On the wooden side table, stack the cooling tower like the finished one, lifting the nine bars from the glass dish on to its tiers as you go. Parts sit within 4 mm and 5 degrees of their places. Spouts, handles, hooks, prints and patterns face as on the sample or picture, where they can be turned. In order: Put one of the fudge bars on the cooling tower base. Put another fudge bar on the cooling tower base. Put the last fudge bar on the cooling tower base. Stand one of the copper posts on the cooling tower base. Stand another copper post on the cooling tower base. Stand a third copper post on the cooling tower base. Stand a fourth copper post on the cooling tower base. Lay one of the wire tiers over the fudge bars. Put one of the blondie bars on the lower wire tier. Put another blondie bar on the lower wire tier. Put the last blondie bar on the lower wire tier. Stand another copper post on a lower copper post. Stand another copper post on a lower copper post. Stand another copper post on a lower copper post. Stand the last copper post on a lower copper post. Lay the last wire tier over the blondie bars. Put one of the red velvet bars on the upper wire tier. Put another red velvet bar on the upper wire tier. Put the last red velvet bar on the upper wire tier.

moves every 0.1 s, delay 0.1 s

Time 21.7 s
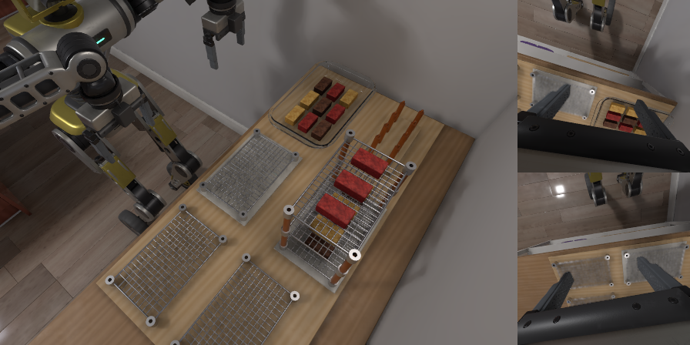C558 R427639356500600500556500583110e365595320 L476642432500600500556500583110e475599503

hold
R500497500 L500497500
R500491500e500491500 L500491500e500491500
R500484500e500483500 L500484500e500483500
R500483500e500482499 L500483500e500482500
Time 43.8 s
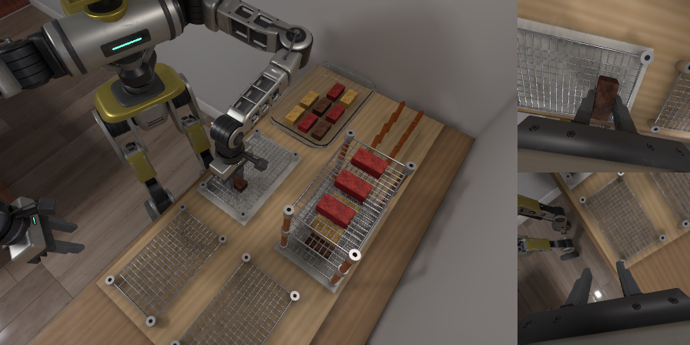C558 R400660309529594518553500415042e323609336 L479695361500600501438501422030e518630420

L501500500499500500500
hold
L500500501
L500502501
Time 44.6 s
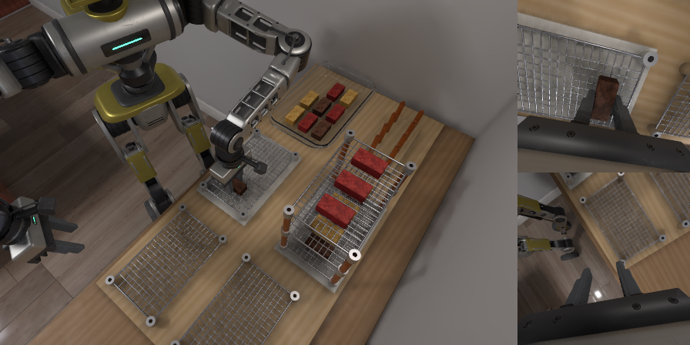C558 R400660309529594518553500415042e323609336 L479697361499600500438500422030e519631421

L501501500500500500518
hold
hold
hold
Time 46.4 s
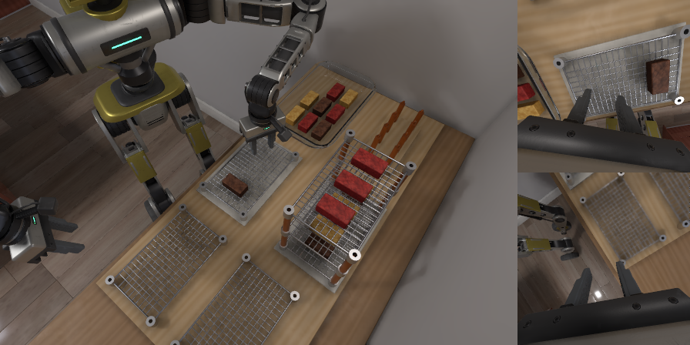C558 R400660309529594518553500415042e323608336 L502684387499600500407499463042e530622455

L529504532500518499500
L529505532500518499500
L528505532500518500500
L528505532500518500500
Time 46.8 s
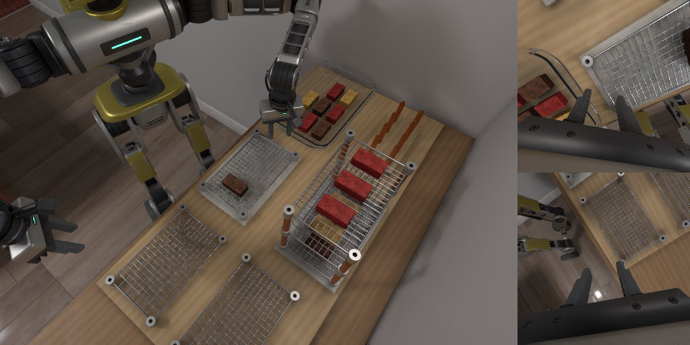C558 R400660309529594518553500415042e323608336 L513686399500600500401500487042e530622469

L528505532501518500500
L528505532501518500500
L528505532500518500500
L529504532500518500500
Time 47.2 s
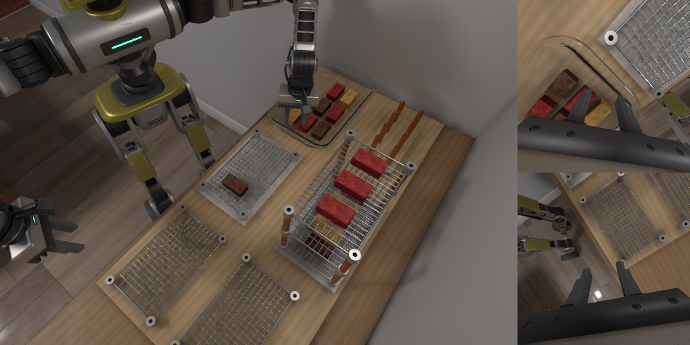C558 R400660309529594518553500415042e323608336 L528689415499600500402499518042e525621488

L528504532500518500500
L528505532500518499500
L529505532500518499500
L528504531500518500500
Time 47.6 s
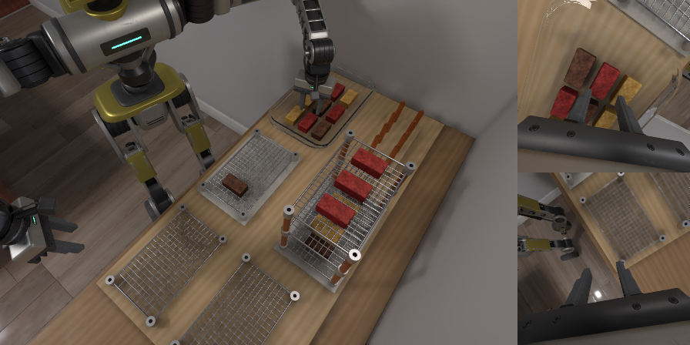C558 R400660309529594518553500415042e323608336 L541691429500600500410500544042e520620498

L523504526500515500500e492500512
L518503520500512500500e494502508
L510501511e497501504
L503500503500502499500e499500501
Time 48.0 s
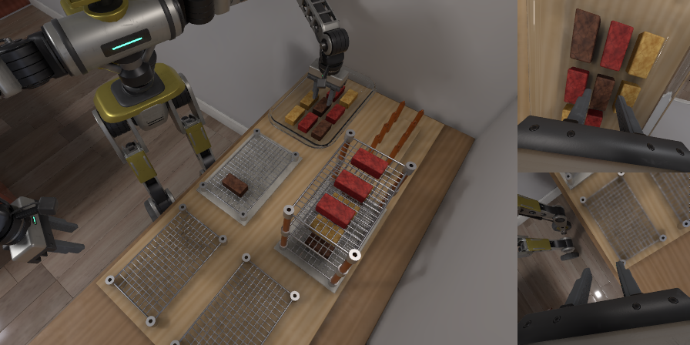C558 R400660309529594518553500415042e323609336 L550692440499600500421499561042e517620502

Le500500499
L500500500500500500500
hold
L500501500
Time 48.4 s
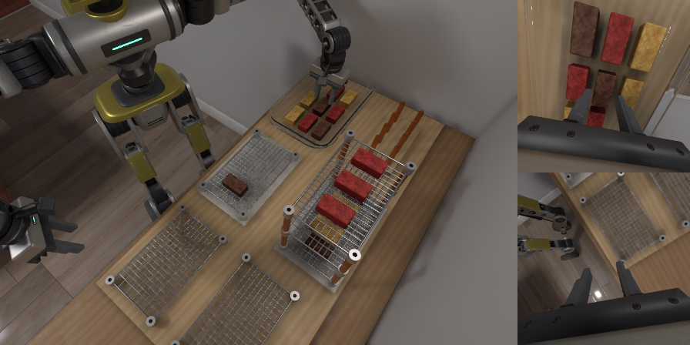C558 R400660309529594518553500415042e323609336 L550692440500600500421500562042e517620502

L500507500
L500514500
L500517500
L499517499
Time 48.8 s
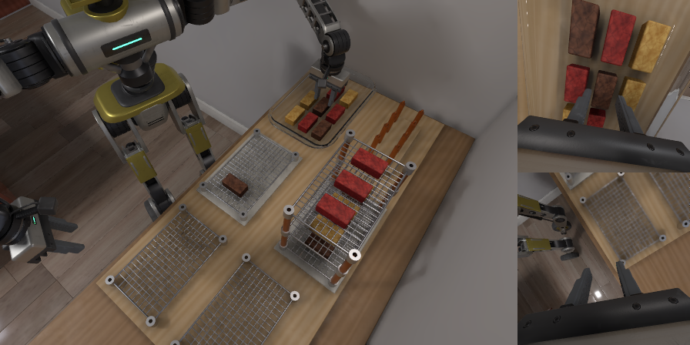C558 R400660309529594518553500415042e323609336 L551696440500600500421500562042e518620501

L499514499
L500512500
L500507501
hold
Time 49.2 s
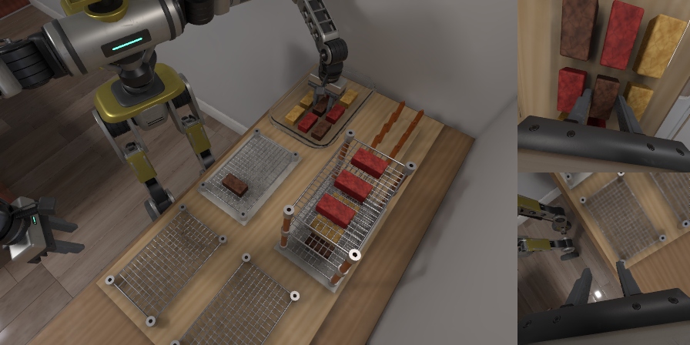C558 R400660309529594518553500415042e323609336 L550702440500600500421500562042e519621499

L500500500
L500500500500500500497
hold
L500500500500500500497
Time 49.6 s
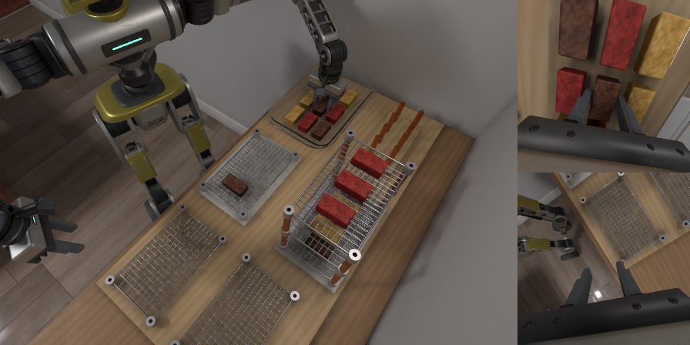C558 R400660309529594518553500415042e323609336 L550702440500600500421500562039e519621499

hold
L500500500500500500497
hold
hold
